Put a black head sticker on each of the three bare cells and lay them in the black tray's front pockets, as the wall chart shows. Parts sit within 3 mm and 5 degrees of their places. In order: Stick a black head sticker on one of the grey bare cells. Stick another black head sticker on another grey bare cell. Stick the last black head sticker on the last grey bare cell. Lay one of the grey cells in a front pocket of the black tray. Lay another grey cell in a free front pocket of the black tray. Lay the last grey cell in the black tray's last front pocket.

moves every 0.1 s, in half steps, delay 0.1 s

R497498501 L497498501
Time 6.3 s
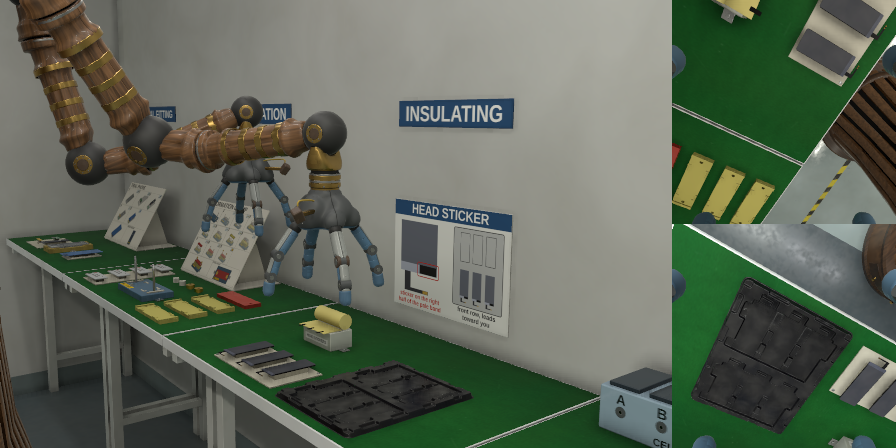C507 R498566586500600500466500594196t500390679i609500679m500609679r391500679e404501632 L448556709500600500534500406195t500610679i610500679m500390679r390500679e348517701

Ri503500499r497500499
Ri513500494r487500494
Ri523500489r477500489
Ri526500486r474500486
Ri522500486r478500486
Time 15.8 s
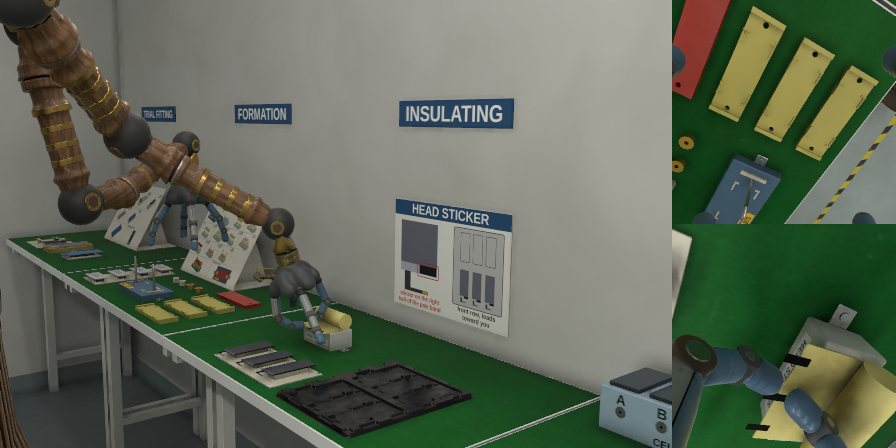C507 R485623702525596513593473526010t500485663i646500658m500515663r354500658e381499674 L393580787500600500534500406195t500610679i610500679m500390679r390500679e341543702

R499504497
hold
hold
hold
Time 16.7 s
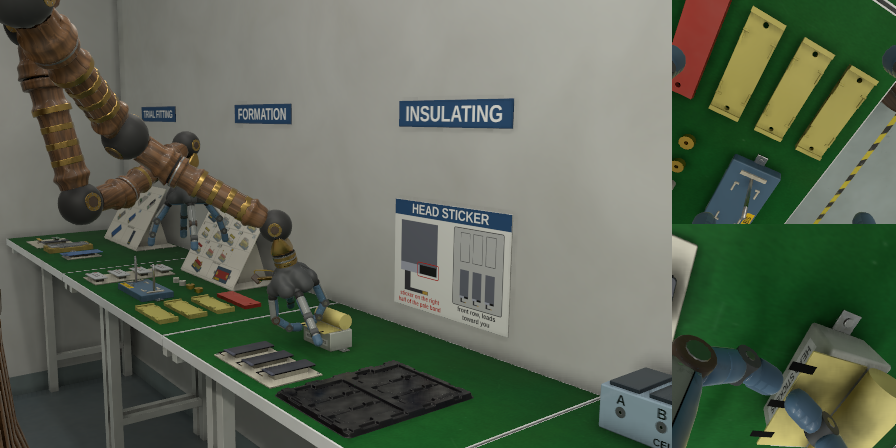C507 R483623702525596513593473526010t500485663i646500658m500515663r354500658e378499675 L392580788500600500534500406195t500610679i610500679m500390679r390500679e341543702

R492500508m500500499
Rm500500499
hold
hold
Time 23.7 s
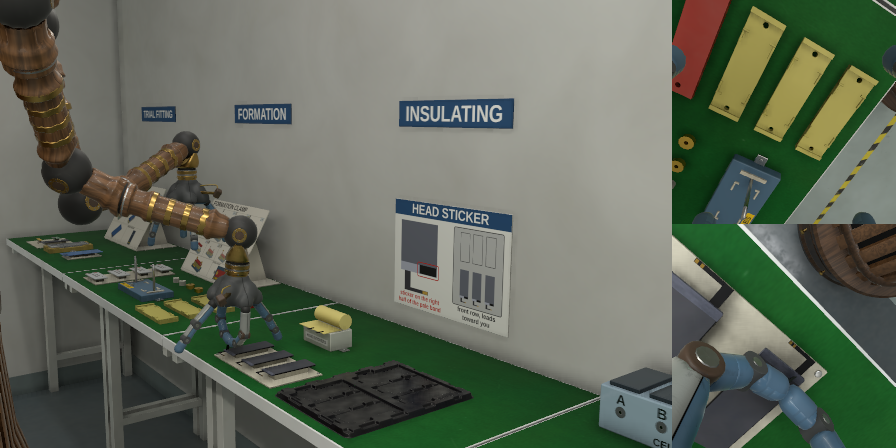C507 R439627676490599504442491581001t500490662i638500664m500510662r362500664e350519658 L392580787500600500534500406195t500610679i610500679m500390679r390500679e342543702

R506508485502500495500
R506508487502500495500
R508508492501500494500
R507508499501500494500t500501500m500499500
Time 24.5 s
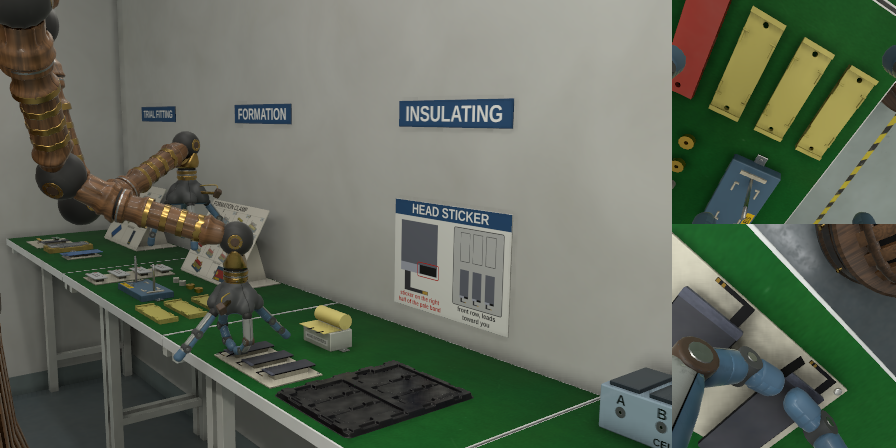C507 R442630674496600505441494581007t500487663i646500658m500513663r354500658e349521655 L392580788500600500534500406195t500610679i610500679m500390679r390500679e342543702

hold
hold
hold
hold
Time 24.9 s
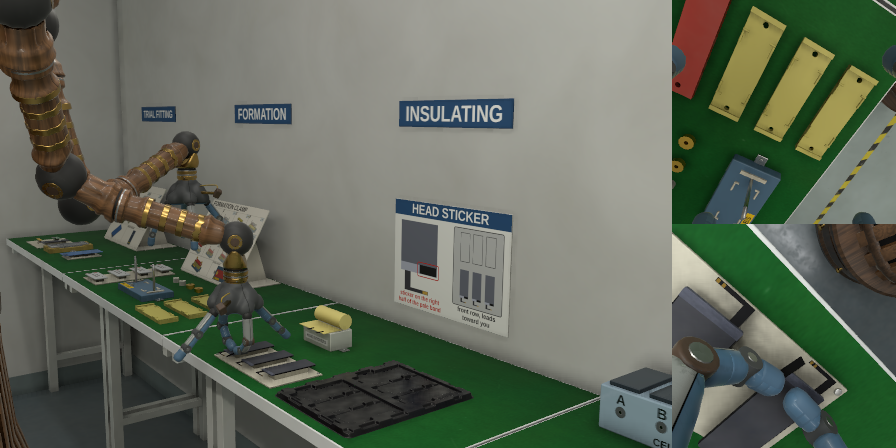C507 R442630674496600505441494581007t500487663i646500658m500513663r354500658e349521655 L392580787500600500534500406195t500610679i610500679m500390679r390500679e342543702

hold
hold
hold
hold
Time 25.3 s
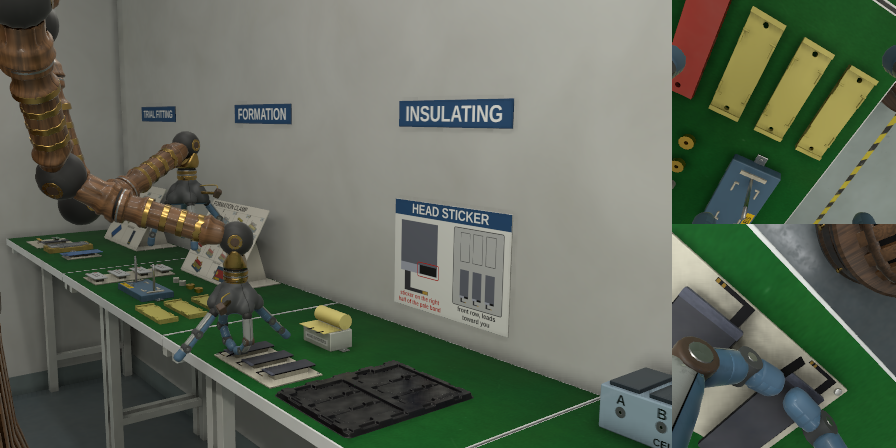C507 R442630674496600505441494581007t500487663i646500658m500513663r354500658e349521655 L392580787500600500534500406195t500610679i610500679m500390679r390500679e342543702

hold
hold
hold
hold
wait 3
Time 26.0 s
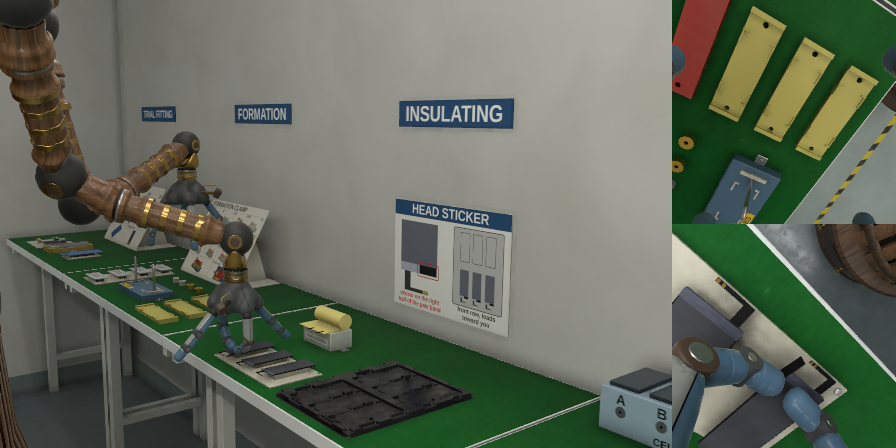C507 R442630674496600505441494581007t500487663i646500658m500513663r354500658e349521655 L392580787500600500534500406195t500610679i610500679m500390679r390500679e342543702

hold
hold
hold
hold
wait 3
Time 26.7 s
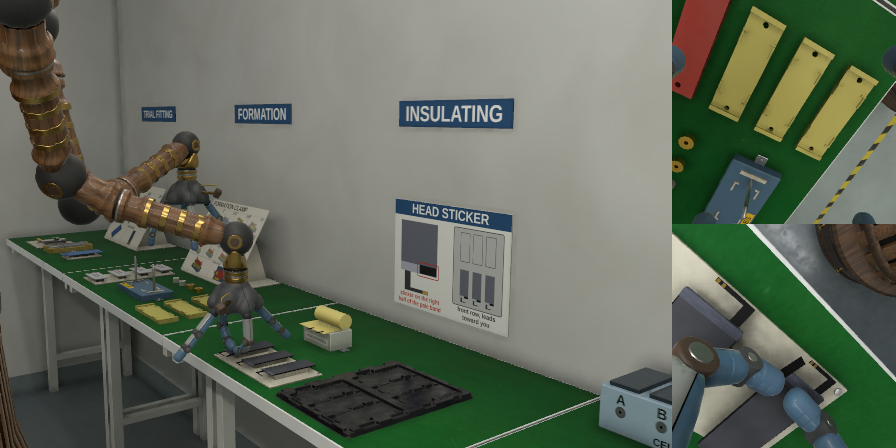C507 R442630674496600505441494581007t500487663i646500658m500513663r354500658e349521655 L392580787500600500534500406195t500610679i610500679m500390679r390500679e342543702

hold
hold
hold
hold
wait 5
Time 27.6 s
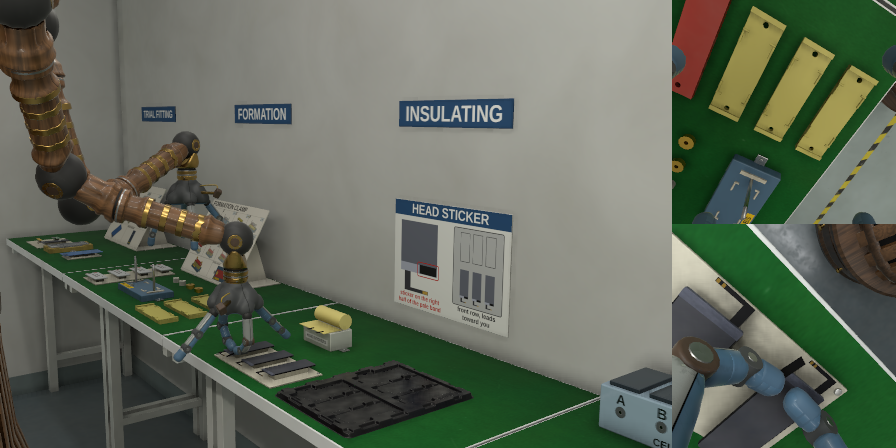C507 R442630674496600505441494581007t500487663i646500658m500513663r354500658e349521655 L392580787500600500534500406195t500610679i610500679m500390679r390500679e342543702

hold
hold
hold
hold
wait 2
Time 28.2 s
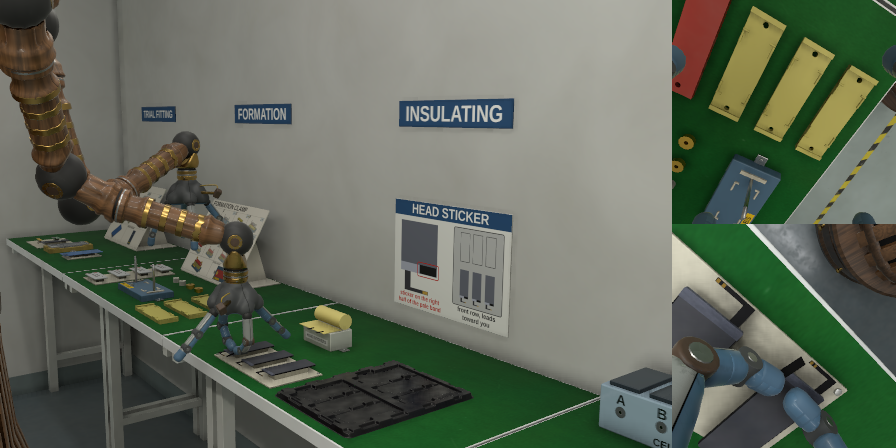C507 R442630674496600505441494581007t500487663i646500658m500513663r354500658e349521655 L392580787500600500534500406195t500610679i610500679m500390679r390500679e342543702

hold
hold
hold
hold
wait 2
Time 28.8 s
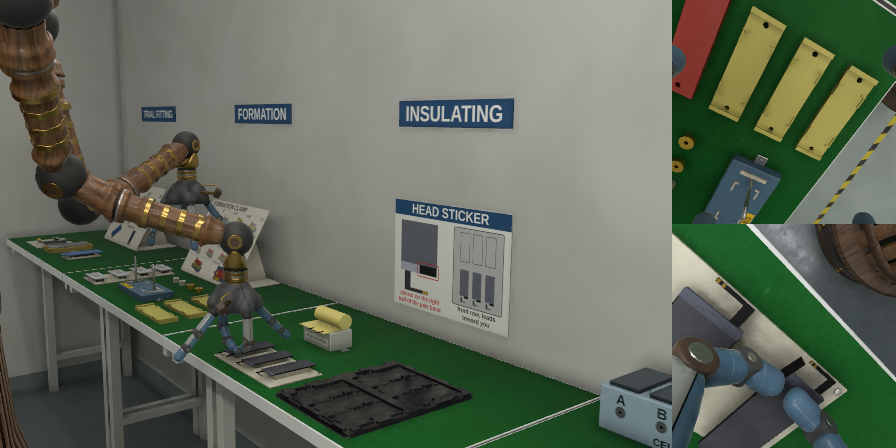C507 R442630674496600505441494581007t500487663i646500658m500513663r354500658e349521655 L392580787500600500534500406195t500610679i610500679m500390679r390500679e342543702

hold
R498496499497500503500t500499500m500501500
R497492501494500504500
R498490505495500507500
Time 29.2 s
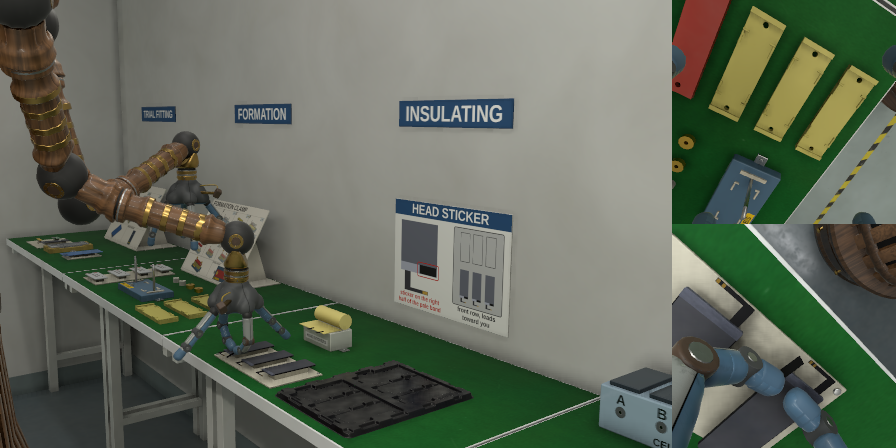C507 R442629674495600503442495581008t500486663i646500658m500514663r354500658e350521656 L392580787500600500534500406195t500610679i610500679m500390679r390500679e342543702

R498488505495500507500m500501500
R496488505496502509500
R494486508495500511500
R494484508496500509500
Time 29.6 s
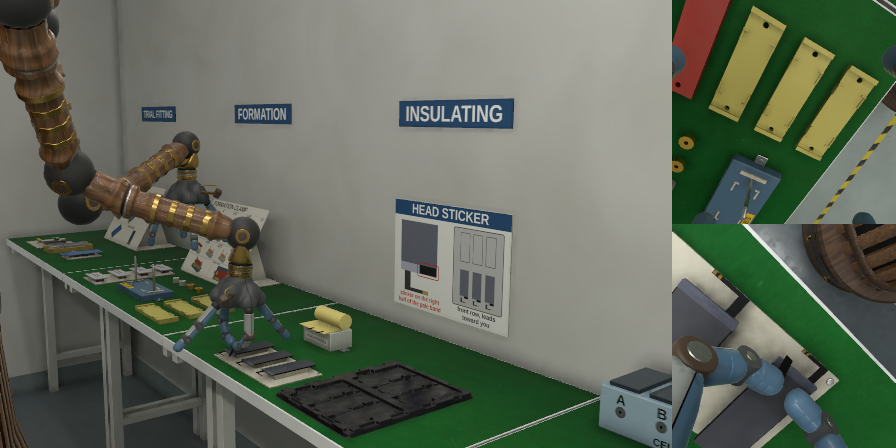C507 R441627675488599499442494581009t500486663i646500658m500515663r354500658e354519658 L392580787500600500534500406195t500610679i610500679m500390679r390500679e342543702

R495482507497500507500
R491486509496500505500e512486516
R488488517497500503500
R483492529497500501500
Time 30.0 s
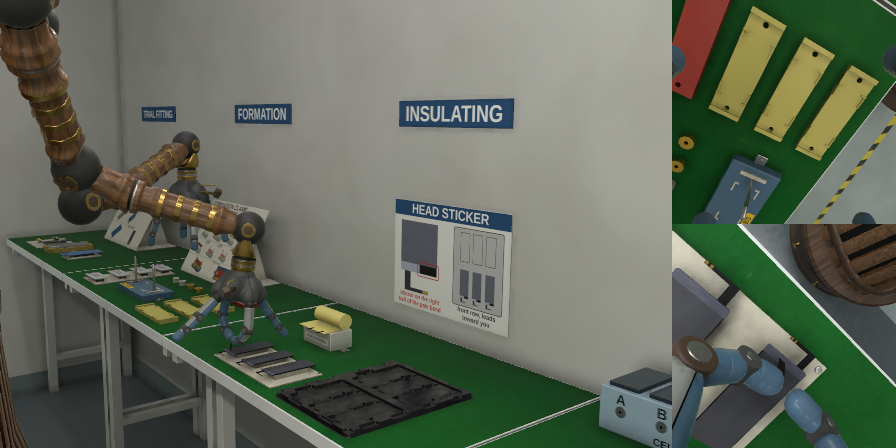C507 R439624678484599496443494582009t500486663i646500658m500515663r354500658e355517661 L392580787500600500534500406195t500610679i610500679m500390679r390500679e342543702

R479498532
R482504527
R487506518
R493504510500500500500
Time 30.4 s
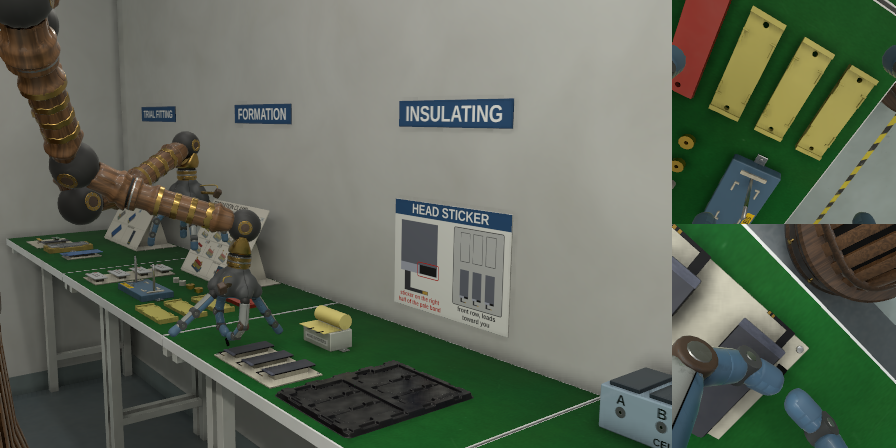C507 R436625685484599495443495582009t500486663i646500658m500515663r354500658e354516662 L392580788500600500534500406195t500610679i610500679m500390679r390500679e342543702

hold
hold
hold
hold
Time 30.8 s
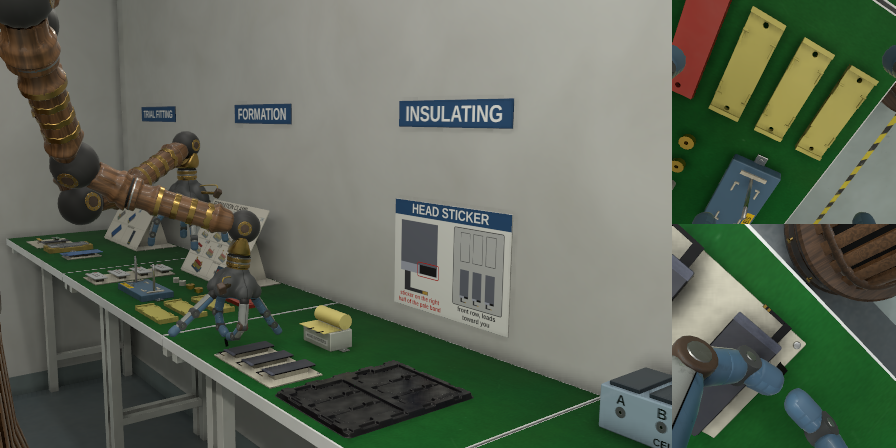C507 R436625685484599495443495582009t500486663i646500658m500515663r354500658e354516662 L392580787500600500534500406195t500610679i610500679m500390679r390500679e342543702

R501498492t500503500m500497500
R506498487t500505500m500495500
R505500489t500505500m500495500
Rt500505500m500495500
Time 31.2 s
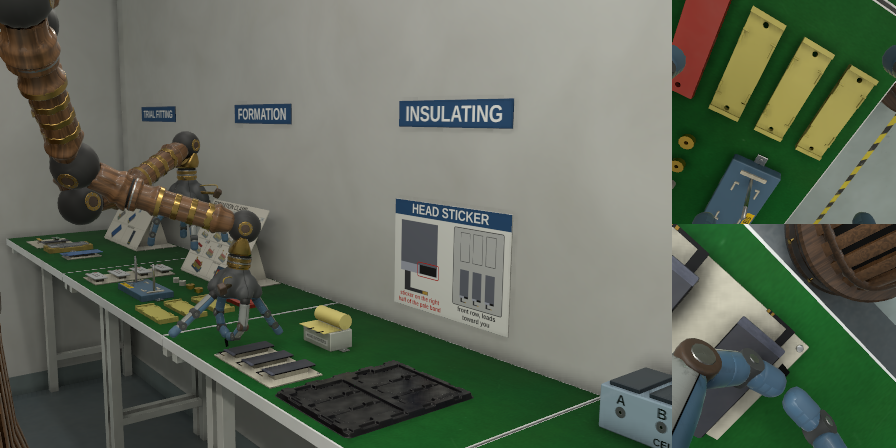C507 R436625684484599495443495582001t500490663i646500658m500511663r354500658e354516662 L392580788500600500534500406195t500610679i610500679m500390679r390500679e342543702

Rt500501499m500499499
Rt500502498i498500501m500496497r502500501
Rt500503497i495500505m500495496r505500504
Rt500503498i493500506r507500506
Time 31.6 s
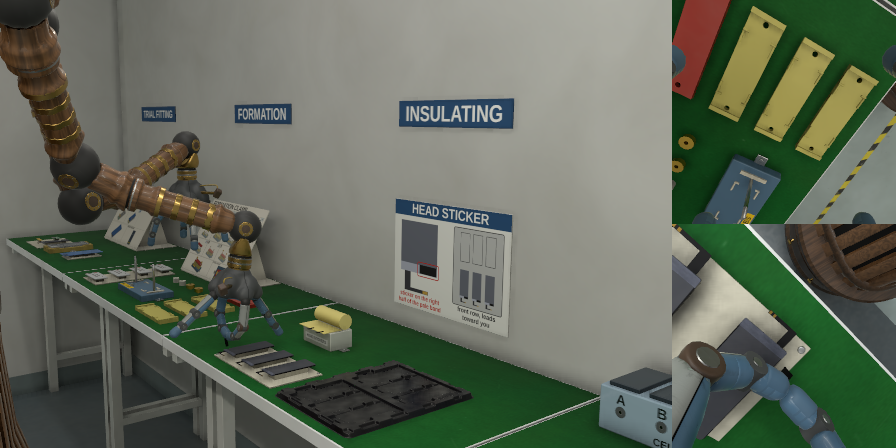C507 R436625684484599495443495582000t500492662i643500660m500508662r357500660e354516662 L392580788500600500534500406195t500610679i610500679m500390679r390500679e342543702

Rt500502499i492500506m500497499r508500506
Ri493500506r508500506
R497502497i496500503r505500504
R498506495501500498500i496500502r505500503
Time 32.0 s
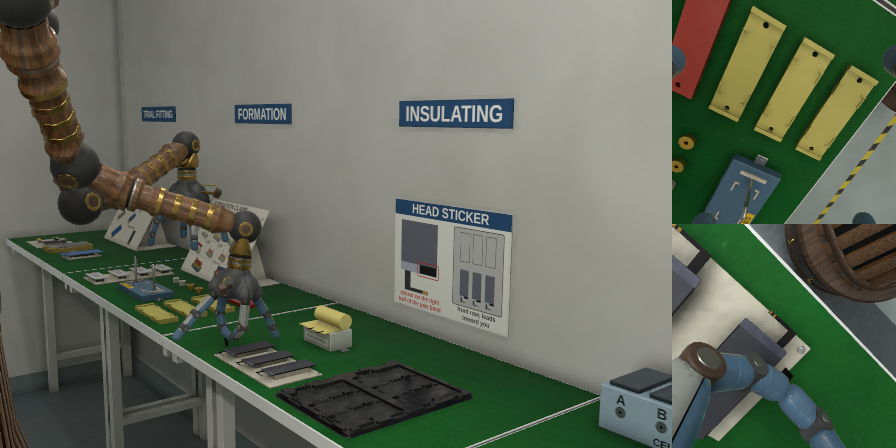C507 R436625684484599495443495582000t500492663i637500666m500508663r365500666e354516662 L392580787500600500534500406195t500610679i610500679m500390679r390500679e342543702

R501508494503500497500i501500499
R501506492503500497500r502500501
R503502488505500498500r501500500
R506498485507500499500r499500500e502500501
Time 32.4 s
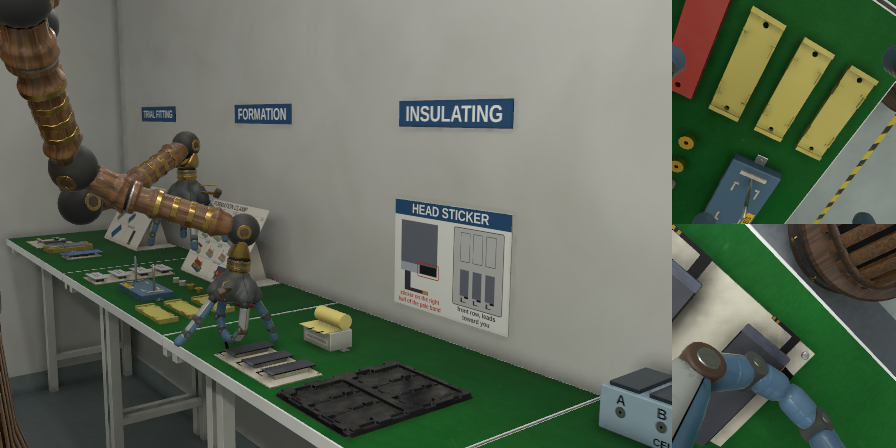C507 R437627682486599498442494582000t500492663i633500668m500508663r369500668e353517660 L392580788500600500534500406195t500610679i610500679m500390679r390500679e342543702

R509498480508500497500e500502500
R508498477506500496500i505500496m500498498
R503500477504500495500t500500499m500500498r497500498
R499500482504500495500t500497500i505500496m500503500r491500493
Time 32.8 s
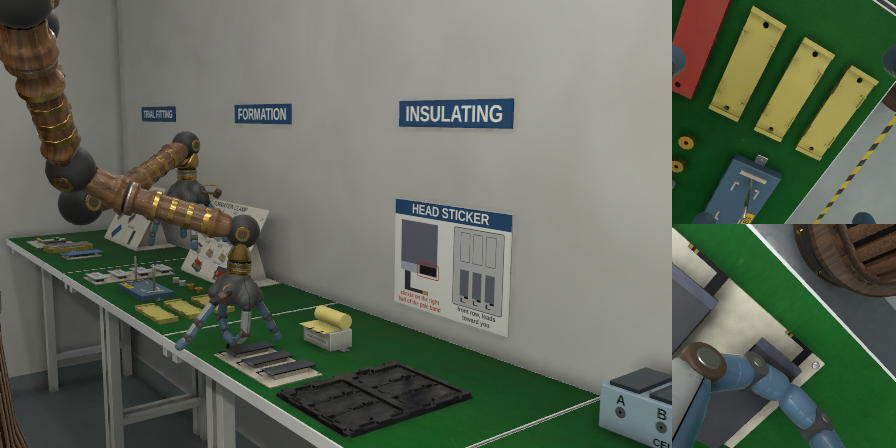C507 R439627678488599502442491581000t500492662i635500667m500508662r367500668e351518659 L392580788500600500534500406195t500610679i610500679m500390679r390500679e342543702

R499500488t500494500i512500490m500505500r488500490
R500498496501500498500t500496501m500504501r489500491
Ri509500492
hold
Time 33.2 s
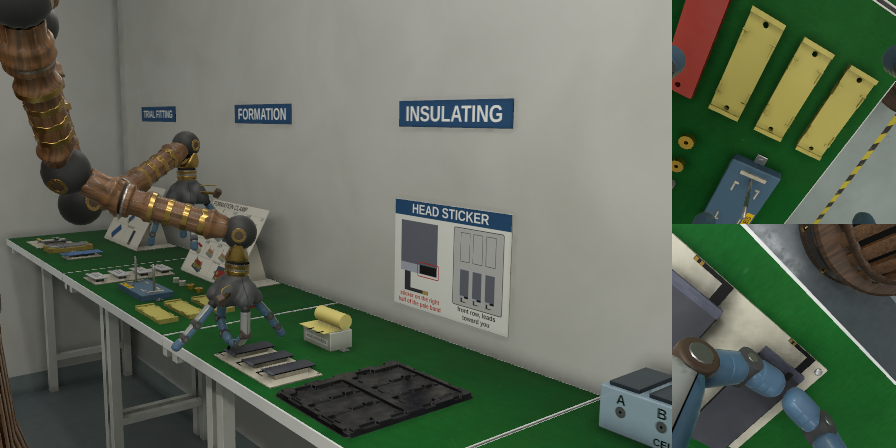C507 R439627677490599503442491581006t500487663i645500659m500513663r355500658e350519658 L392580788500600500534500406195t500610679i610500679m500390679r390500679e342543702

hold
hold
hold
hold
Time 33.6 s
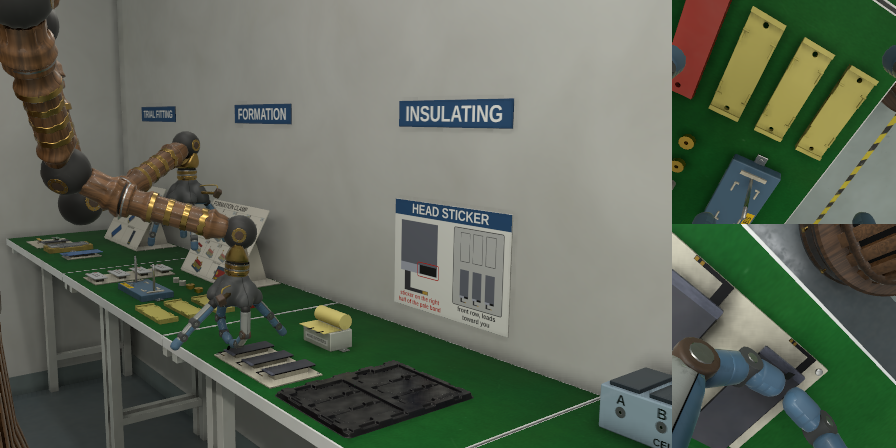C507 R439627677490599503442492581006t500487663i646500658m500513663r354500657e350519658 L392580787500600500534500406195t500610679i610500679m500390679r390500679e342543702

hold
hold
hold
hold
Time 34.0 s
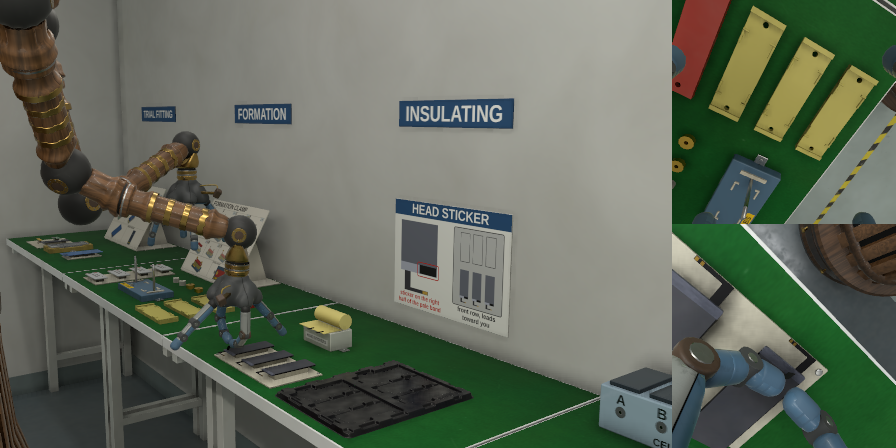C507 R439627677490599503442492581006t500487663i646500658m500513663r354500657e350519658 L392580788500600500534500406195t500610679i610500679m500390679r390500679e342543702

hold
hold
hold
hold
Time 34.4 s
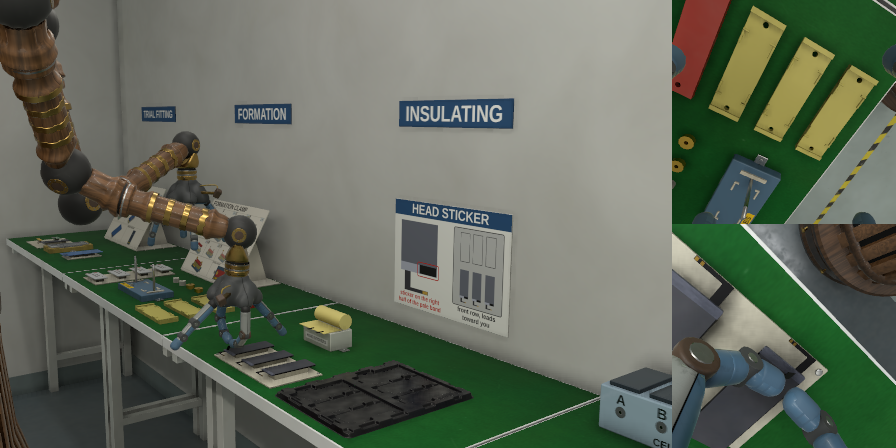C507 R439627677490599503442492581006t500487663i646500658m500513663r354500657e350519658 L392580787500600500534500406195t500610679i610500679m500390679r390500679e342543702

hold
hold
hold
hold
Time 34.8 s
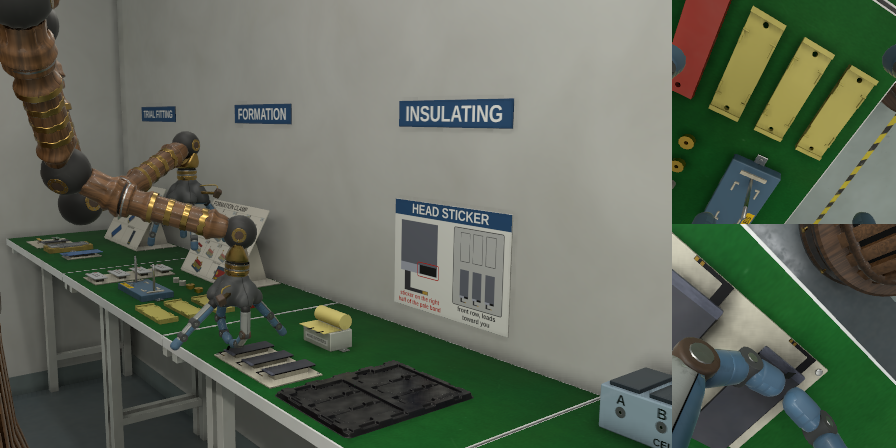C507 R439627677490599503442492581006t500487663i646500658m500513663r354500657e350519658 L392580787500600500534500406195t500610679i610500679m500390679r390500679e342543702

hold
hold
hold
hold
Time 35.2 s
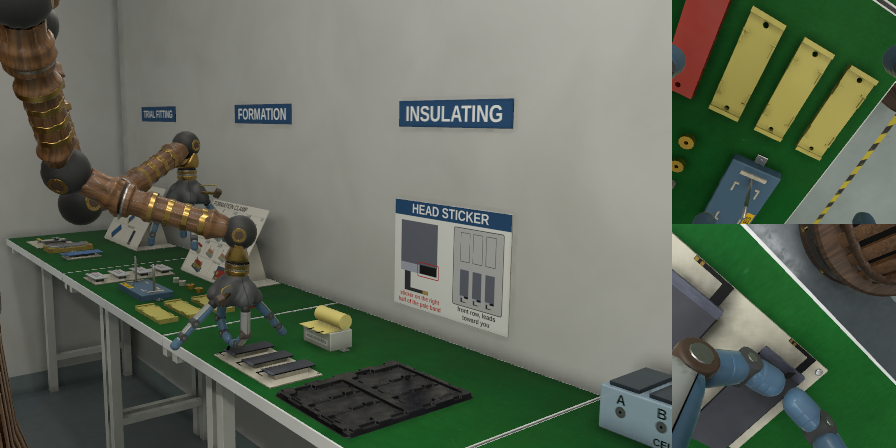C507 R439627677490599503442492581006t500487663i646500658m500513663r354500657e350519658 L392580787500600500534500406195t500610679i610500679m500390679r390500679e342543702

hold
hold
hold
hold
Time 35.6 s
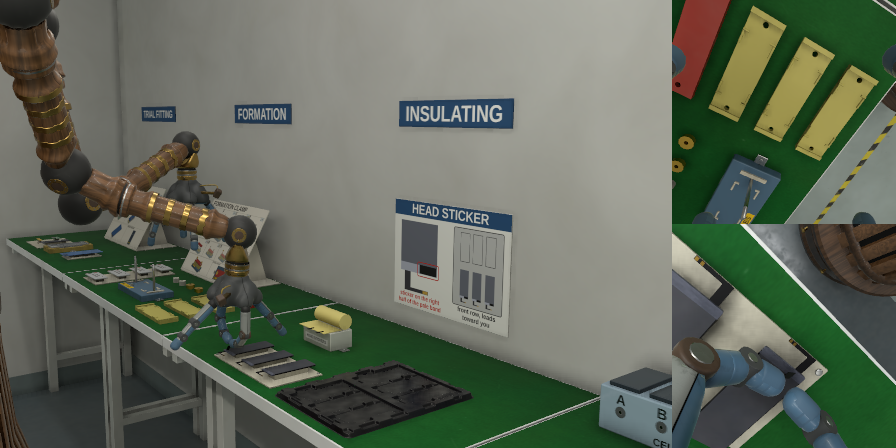C507 R439627677490599503442492581006t500487663i646500658m500513663r354500657e350519658 L392580787500600500534500406195t500610679i610500679m500390679r390500679e342543702

hold
hold
hold
hold
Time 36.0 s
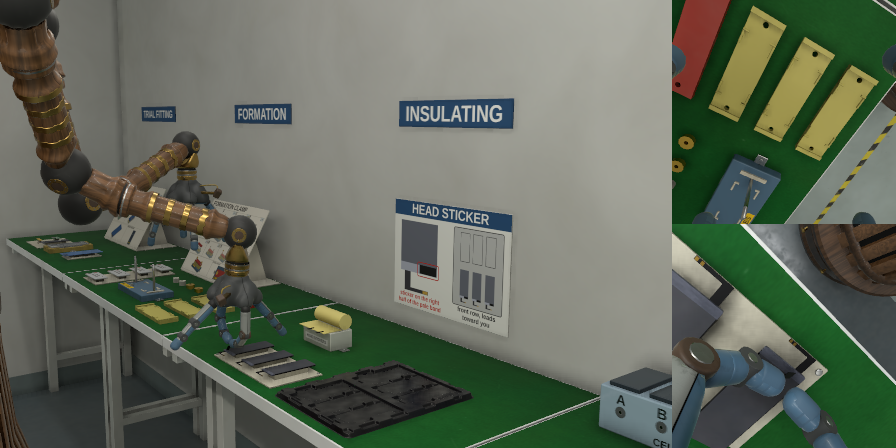C507 R439627677490599503442492581006t500487663i646500658m500513663r354500657e350519658 L392580787500600500534500406195t500610679i610500679m500390679r390500679e342543702

hold
hold
hold
hold
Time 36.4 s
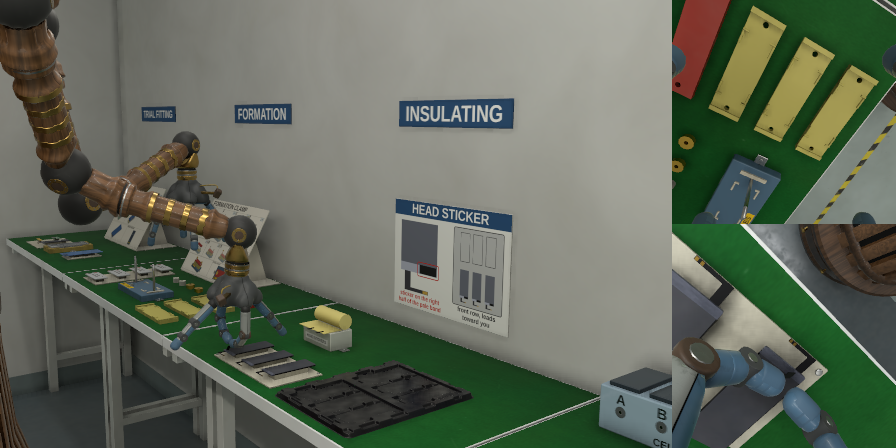C507 R439627677490599503442492581006t500487663i646500658m500513663r354500657e350519658 L392580787500600500534500406195t500610679i610500679m500390679r390500679e342543702

hold
hold
hold
hold
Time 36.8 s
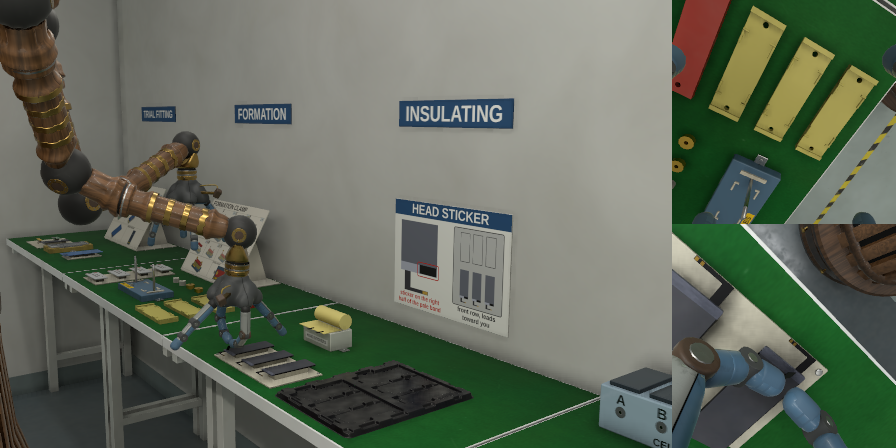C507 R439627677490599503442492581006t500487663i646500658m500513663r354500657e350519658 L392580787500600500534500406195t500610679i610500679m500390679r390500679e342543702

hold
hold
hold
hold
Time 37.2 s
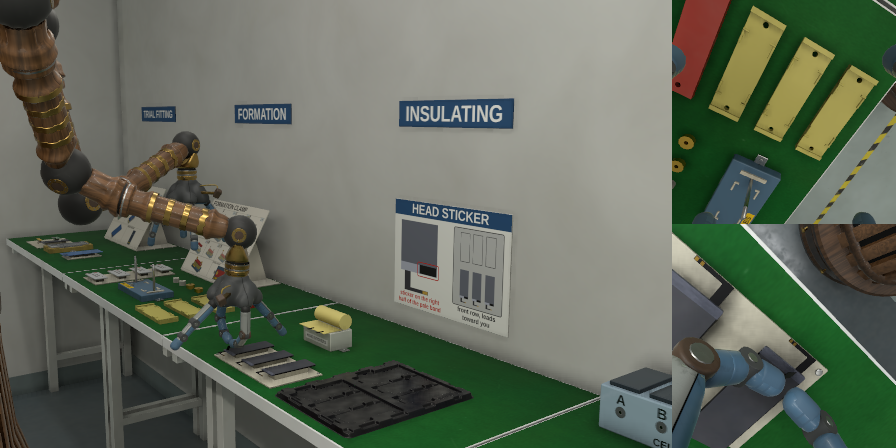C507 R439627677490599503442492581006t500487663i646500658m500513663r354500657e350519658 L392580787500600500534500406195t500610679i610500679m500390679r390500679e342543702

hold
hold
hold
hold
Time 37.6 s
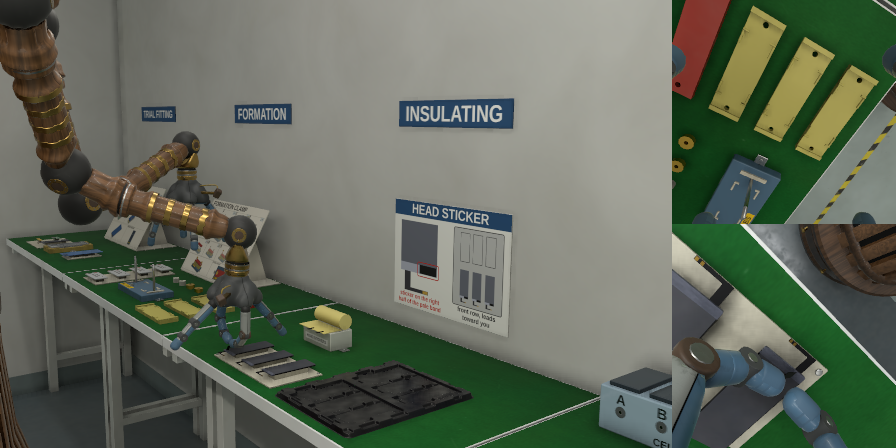C507 R439627677490599503442492581006t500487663i646500658m500513663r354500657e350519658 L392580787500600500534500406195t500610679i610500679m500390679r390500679e342543702

hold
R500504491501500498500
R502510486503500497500
R505510483503500497500
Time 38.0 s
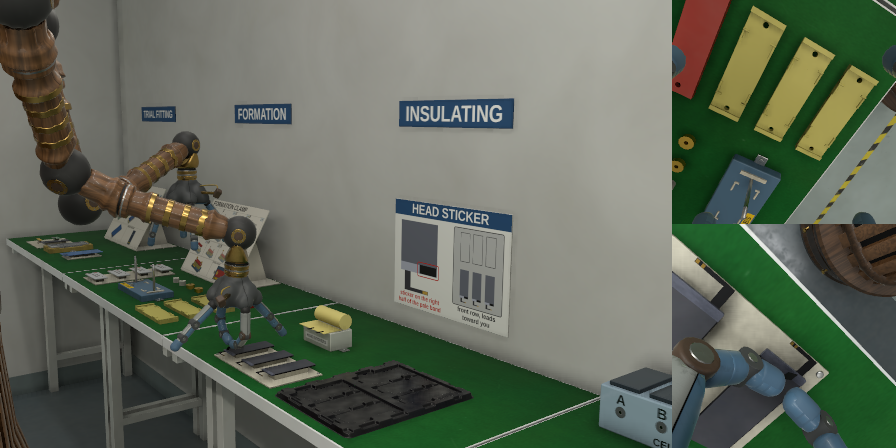C507 R439628676491600504442491581006t500487663i646500658m500513663r354500657e350520657 L392580788500600500534500406195t500610679i610500679m500390679r390500679e342543702

R506506485502502495500
R505504489
R504502491502500496500
R507502494500498496500
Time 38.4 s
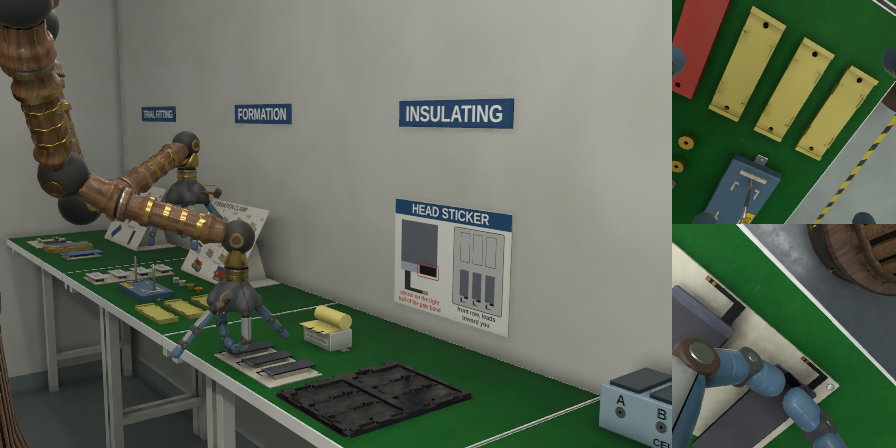C507 R441629674494600505442492581006t500487663i646500658m500513663r354500657e349521656 L392580787500600500534500406195t500610679i610500679m500390679r390500679e342543702

R508504497500500496500
R505502498500500496500
R501500498
hold
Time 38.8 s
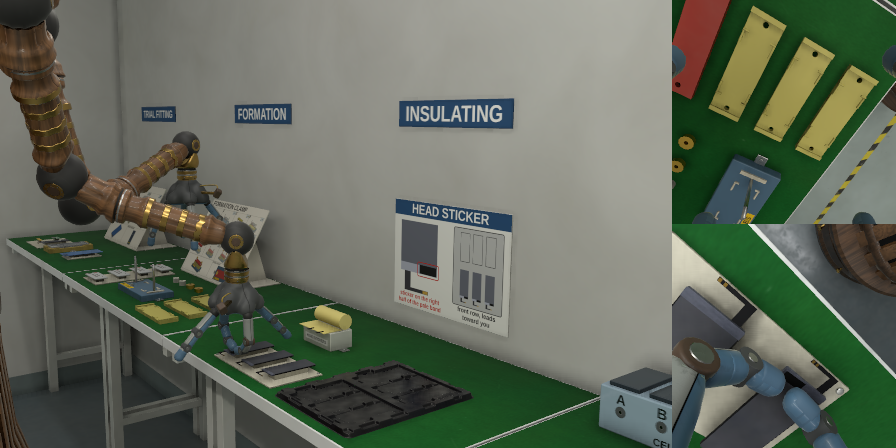C507 R442630674496600505442494581006t500487663i646500658m500513663r354500657e349522655 L392580787500600500534500406195t500610679i610500679m500390679r390500679e342543702

hold
hold
hold
R499502497
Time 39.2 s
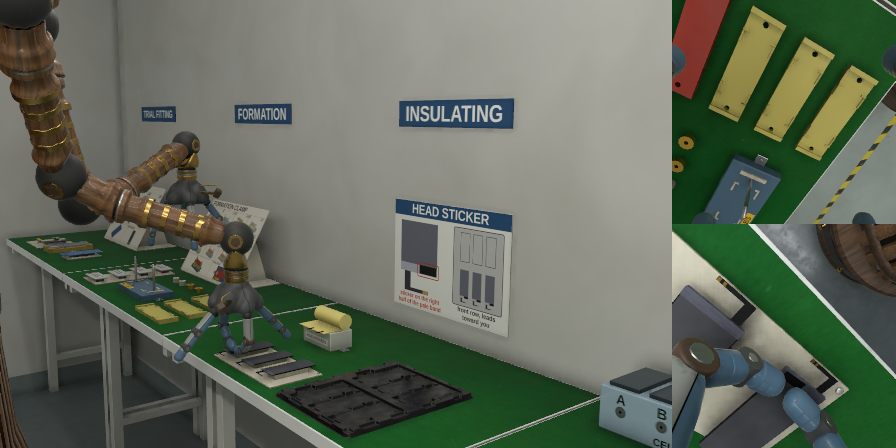C507 R442630674497600505442494581006t500487663i646500658m500513663r354500657e349522655 L392580787500600500534500406195t500610679i610500679m500390679r390500679e342543702

R499506497
R499508497
R499510497t500499500
R496510498
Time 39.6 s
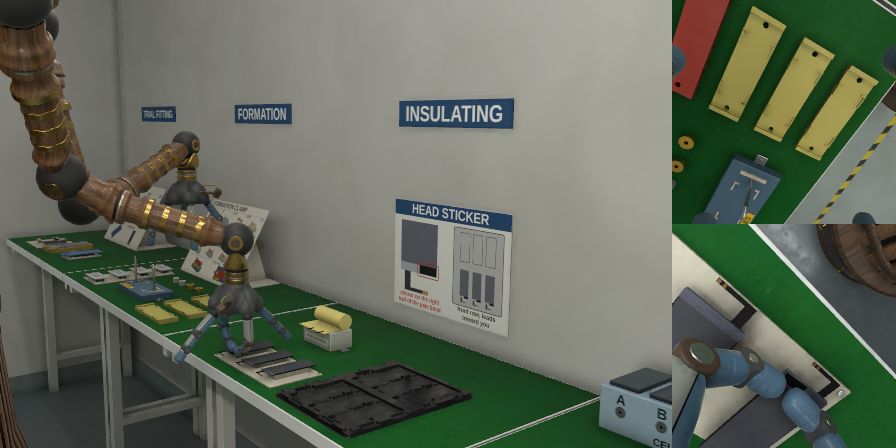C507 R442631674497600505442494581004t500488661i646500658m500512661r354500657e349522654 L392580787500600500534500406195t500610679i610500679m500390679r390500679e342543702

Rt500498502m500502502
R498508499
Rt500498503m500503504
Rm500503503
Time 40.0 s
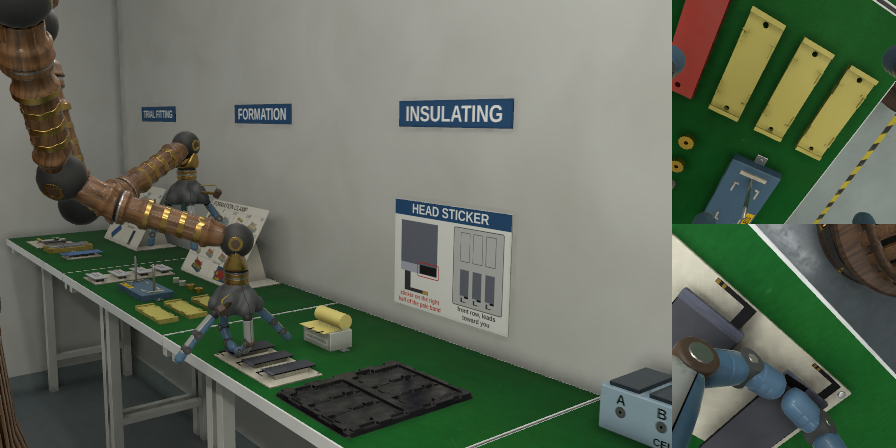C507 R442631674497600505442494581004t500488661i646500658m500511660r354500657e349522654 L392580787500600500534500406195t500610679i610500679m500390679r390500679e342543702

Rt500500501i498500502m500499500r503500502
R496506498498500499500t500502499i493500506m500496498r507500506e507496505
R496504498490500498500t500503498i492500506m500495497r508500506e503494508
R497498501482500496500t500502499i494500505r506500505
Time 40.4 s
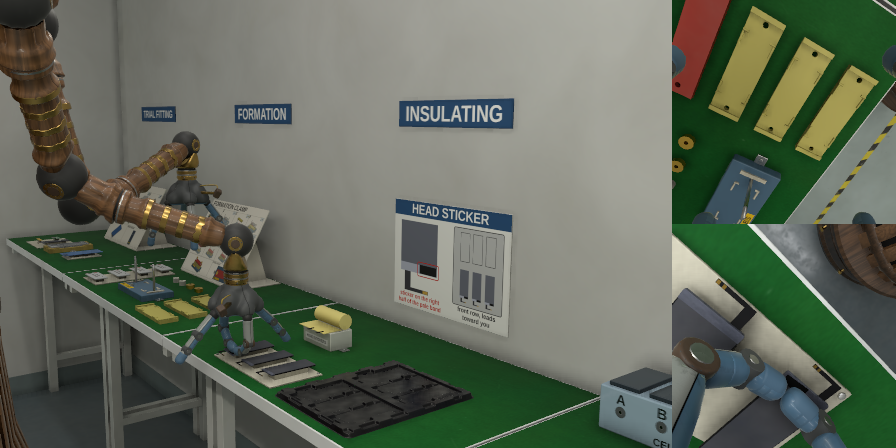C507 R442632673497600502442497581000t500490660i640500662m500508659r359500662e349521655 L392580787500600500534500406195t500610679i610500679m500390679r390500679e342543702

R498496499485500495500t500499501i499500501m500501501r502500501
R500496496t500495503i505500496m500506503r495500497
Rt500493503i507500494m500509504r492500494
R502498495
